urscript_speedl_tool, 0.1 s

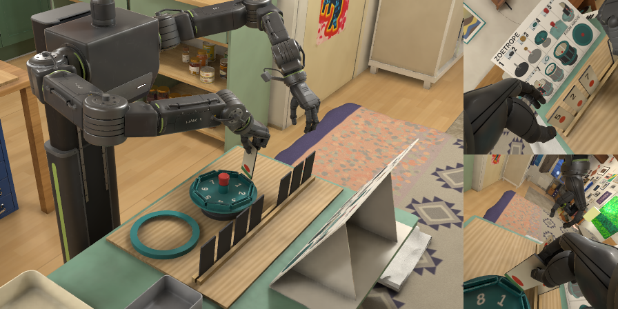R 81 771 1268, -2 99 14, 82 -6 57, 0, tips 13 32 104, 19 45 105, 6 43 105, -9 35 48, -18 35 43. L 222 747 1367, 0 100 0, -63 0 78, 40, tips 13 -13 105, 20 -65 106, 5 -65 106, -9 -34 55, -18 -33 50. Base. Camera 943, 2 53 85, 100 -4 0

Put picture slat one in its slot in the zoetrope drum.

speedl(in_tool([0.000, 0.000, 0.000, 0.00, 0.00, 0.00]), a=5) # right
rq_move(253) # right
set_thumb([0.000, 0.000, 0.000]) # right
set_index([0.000, 0.000, 0.000]) # right
set_middle([0.000, 0.000, 0.000]) # right
set_ring([0.000, 0.000, 0.000]) # right
set_little([0.000, 0.000, 0.000]) # right
speedl(in_tool([0.000, 0.000, 0.000, 0.00, 0.00, 0.00]), a=5) # left
rq_move(130) # left
set_thumb([0.000, 0.000, 0.000]) # left
set_index([0.000, 0.000, 0.000]) # left
set_middle([0.000, 0.000, 0.000]) # left
set_ring([0.000, 0.000, 0.000]) # left
set_little([0.000, 0.000, 0.000]) # left
set_base([0.000, 0.000, 0.00])
